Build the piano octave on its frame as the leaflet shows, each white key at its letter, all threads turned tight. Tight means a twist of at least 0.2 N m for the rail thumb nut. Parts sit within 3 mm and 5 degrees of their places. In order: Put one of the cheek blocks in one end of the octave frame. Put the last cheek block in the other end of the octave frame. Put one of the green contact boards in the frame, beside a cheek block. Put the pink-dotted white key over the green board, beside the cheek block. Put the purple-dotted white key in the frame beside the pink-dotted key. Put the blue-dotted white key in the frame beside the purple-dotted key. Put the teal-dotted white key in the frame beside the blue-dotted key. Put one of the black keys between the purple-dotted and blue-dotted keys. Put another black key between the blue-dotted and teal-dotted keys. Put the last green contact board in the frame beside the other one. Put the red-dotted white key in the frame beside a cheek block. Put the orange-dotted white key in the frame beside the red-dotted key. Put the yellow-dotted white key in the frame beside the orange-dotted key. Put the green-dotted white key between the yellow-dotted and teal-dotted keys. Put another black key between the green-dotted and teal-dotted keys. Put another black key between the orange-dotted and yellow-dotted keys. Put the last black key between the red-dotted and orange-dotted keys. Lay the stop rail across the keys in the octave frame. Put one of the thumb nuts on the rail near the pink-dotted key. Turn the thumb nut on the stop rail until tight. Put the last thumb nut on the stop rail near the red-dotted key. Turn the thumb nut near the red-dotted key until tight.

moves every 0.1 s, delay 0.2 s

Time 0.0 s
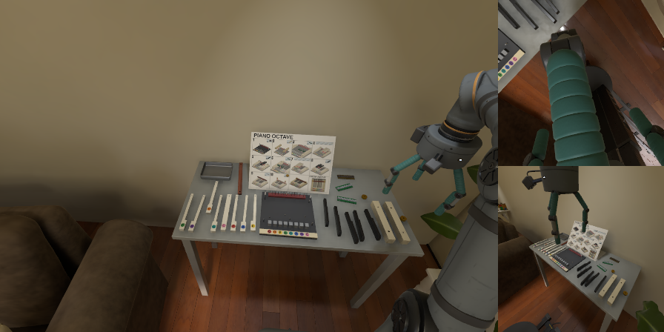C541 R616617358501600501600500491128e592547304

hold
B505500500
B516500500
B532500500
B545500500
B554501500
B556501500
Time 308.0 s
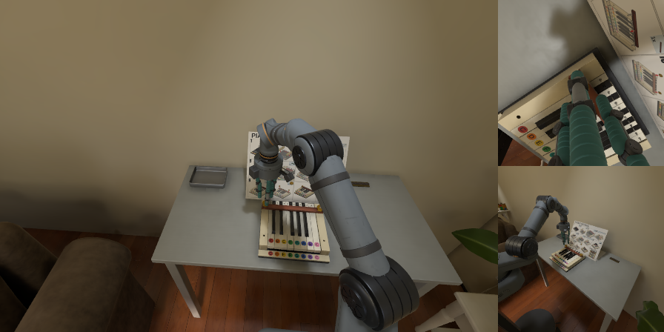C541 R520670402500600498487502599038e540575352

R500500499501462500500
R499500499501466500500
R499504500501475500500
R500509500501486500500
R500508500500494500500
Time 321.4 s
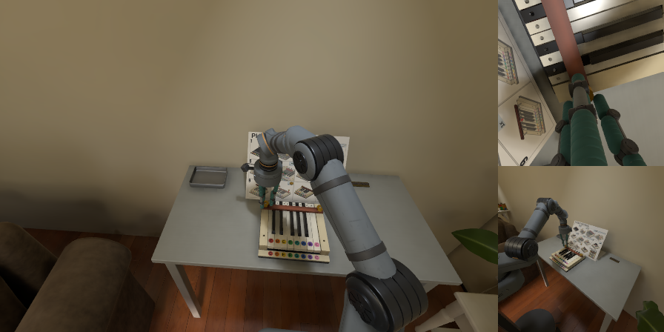C541 R520677402500600502544501410031e540578351

R500500500500443500500
R500500500500442499500e500502500
R500500500500442499500
R500500500500443500500
R500500500499443500500
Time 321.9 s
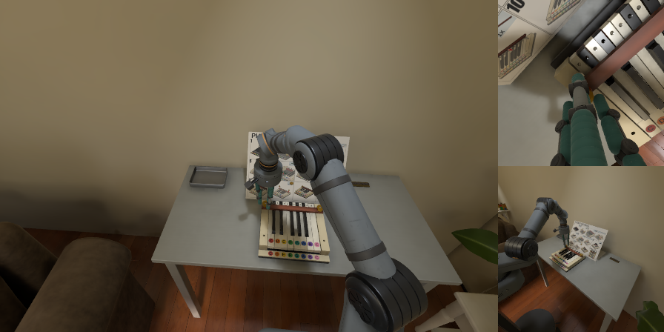C541 R520677402500600502600500497031e540578351

R500500500499443499500
R500500500500442499500
R500500500500443500500
R500500500500443500500e502502499
R500500500500442499500
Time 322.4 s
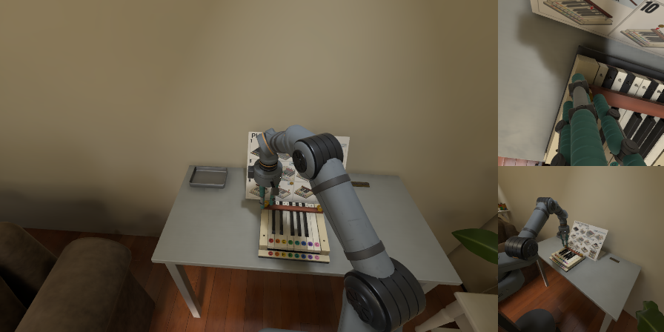C541 R520677402500600502548499588031e540578352

R501500500500442499500
R500500500500443500500
R500500500500443500500
R500500500500447499500
R500500500500467499500
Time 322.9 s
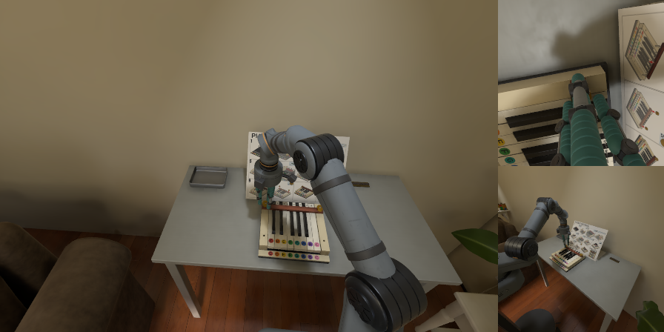C541 R520677402499600502445498584031e541578352

R500500500500488500490
hold
hold
hold
hold
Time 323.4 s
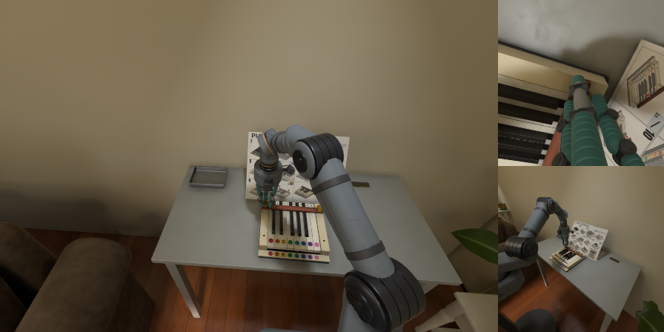C541 R520677402500600501416499555026e540578352

hold
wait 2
R500500502500524500500
R500500502500549500500e501503499
R500500502501557500500
R501500501501558500500
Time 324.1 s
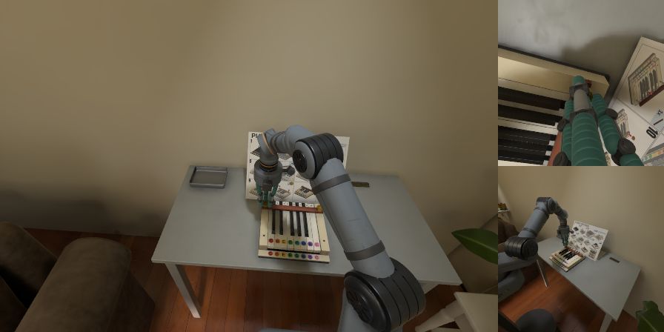C541 R520677402500600501425499566025e540578352

R500500501500558501500
R500500501500558501500
R500500501500558501500
R500500501501558501500
R500500501501557500500e501502499
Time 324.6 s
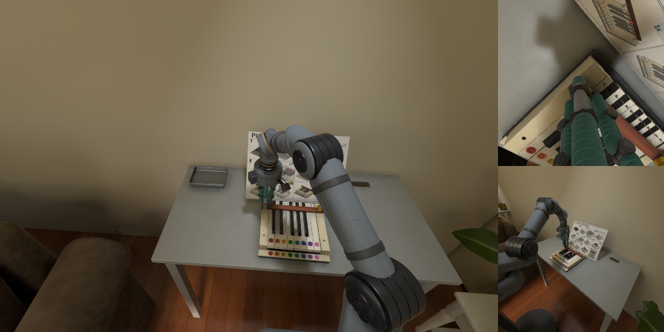C541 R520677402500600501524499597025e540578352

R500500501500557501500
R500500501500557501500
R500500501500558501500
R500500501501558500500
R500500501501557500500
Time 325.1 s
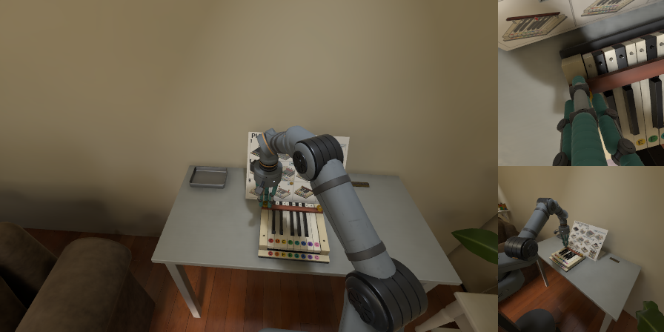C541 R520677402500600501597500524025e540578352

R499500501501557501500
R499500501501558501500e502501498
R499500501501557501500
R499500501500557501500
R499500502500557501500
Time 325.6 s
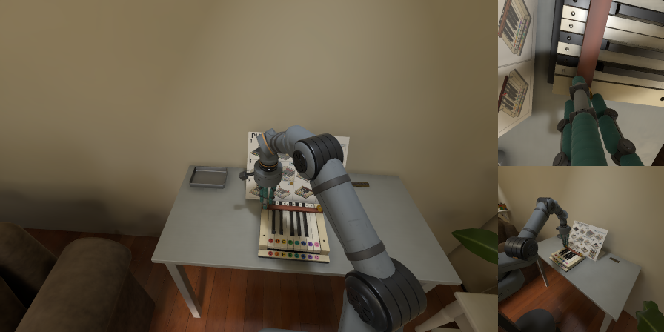C541 R520677402500600501566501425025e540578352

R499500502501558500500
R499500502501557500500e500502499
R499500502501557501500
R500500502501557501500
R500500502501554501500
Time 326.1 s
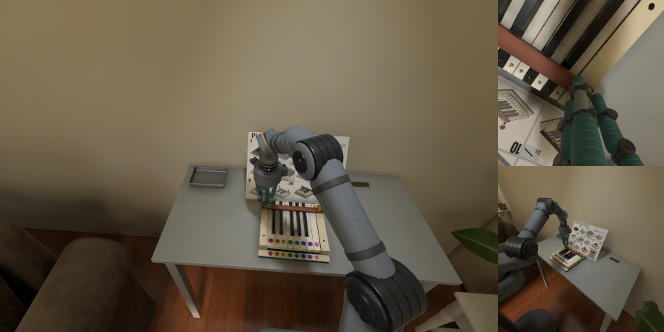C541 R520677401500600501464501407025e540578352

R500500502500534500500
R500500502500512500510
R500500502501501500506
hold
hold
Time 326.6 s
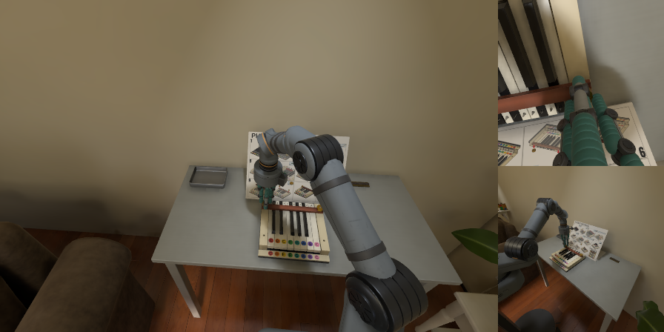C541 R520677401500600501410500456025e540578352

R500500500500496500500
R500500500500476500500
R500500500500454500500
R500500500500444499500
R500500499500443499500
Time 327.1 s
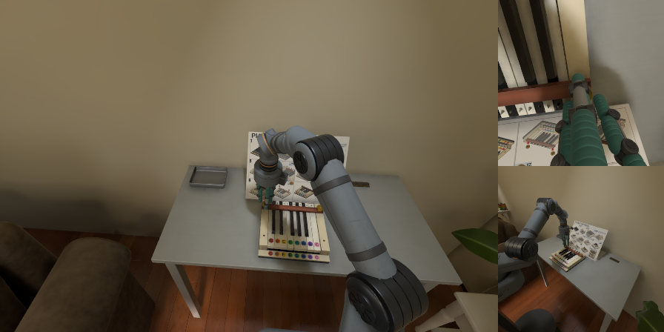C541 R520677402500600502419501442031e541578351

R499500499499443499500e500503500
R500500500499442500500
R500500500500442500500
R501500500500443500500
R500500500500443500500
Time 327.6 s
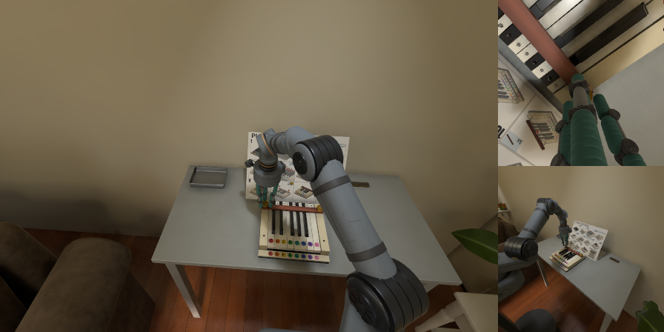C541 R520678402500600501513501401031e540579352

R500500500500443499500
R500500500500443499500
R500500500500442500500
R500500500500442500500e502504500
R500500500500443499500
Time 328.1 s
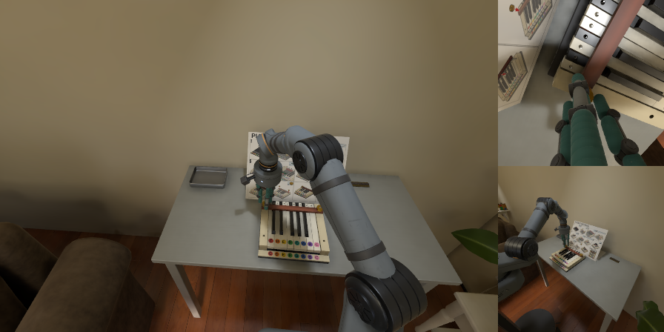C541 R520678402500600502594500465031e540578352

R500500500500443499500
R500500501500443500500
R500500500499443500500
R500500500499442499500
R500500500500442499500
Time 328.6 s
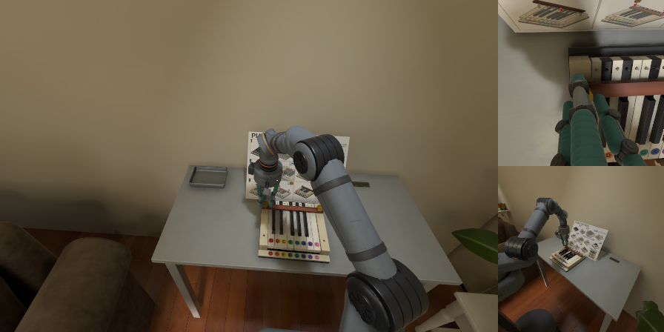C541 R520677402500600502574499567031e541578351

R500500500500443499500
R501500500500443500500
R500500500500442500500
R500500500500442499500
R499500500500447499500e500503499
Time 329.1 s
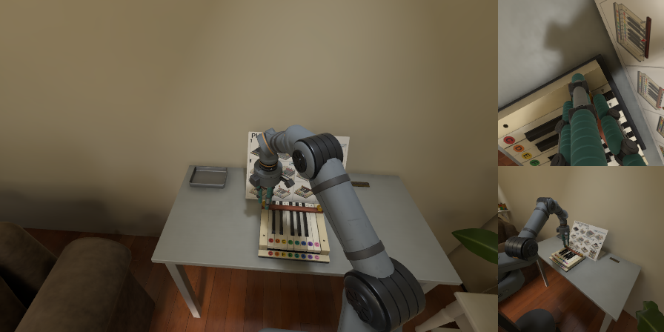C541 R520677402500600501475498597031e540578352

R500500500500467500500
R501500500500489500490
hold
R499500500500500500500
hold
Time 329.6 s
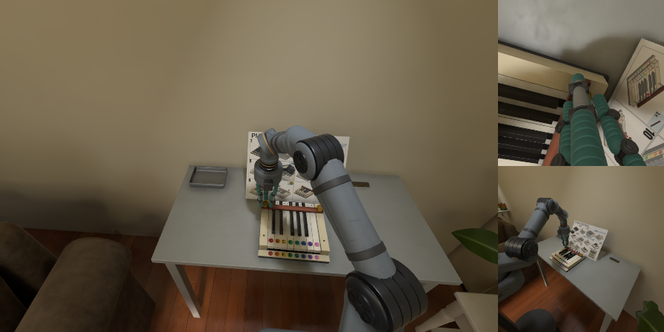C541 R520677402500600502416499555031e540578352

R500500500
hold
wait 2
R500500501500524500500
R500500501500549500500
R500500501500557500500
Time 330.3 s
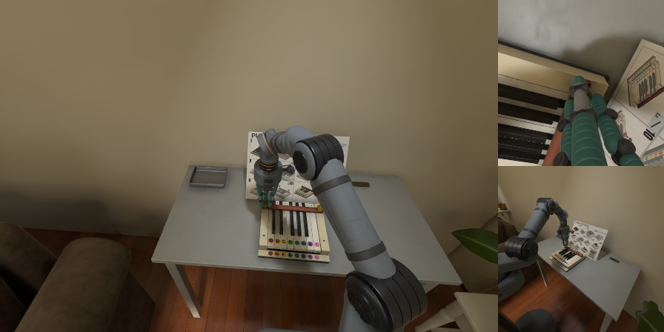C541 R520677402500600501416499555025e540578352

R500500501500557501500
R499500501501558501500
R499500501501558501500
R499500501500558501500e502504500
R499500501500558501500
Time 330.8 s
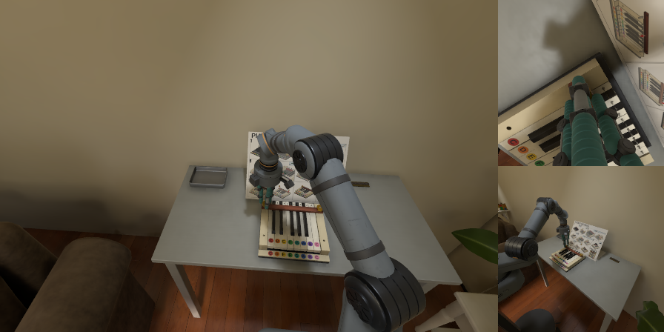C541 R520677402500600501502499600025e540578352

R499500501501558501500
R499500502501558501500
R499500502501557501500
R499500502501557501500
R499500502501558501500
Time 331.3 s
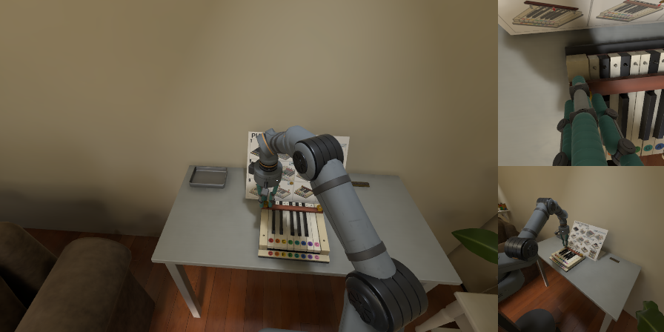C541 R520677401500600501590499544025e540578352

R500500502501558501500
R500500502501557501500
R500500502501557501500e502503500
R500500502501558501500
R500500502501558501500
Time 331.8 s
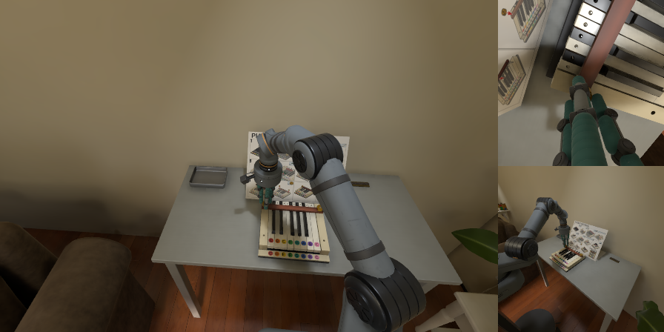C541 R520677401500600501581501441025e540578352

R500500502500557500500
R500500502500557500500
R501500502501558500500
R501500502501558500500
R501500501501557501500e503502499
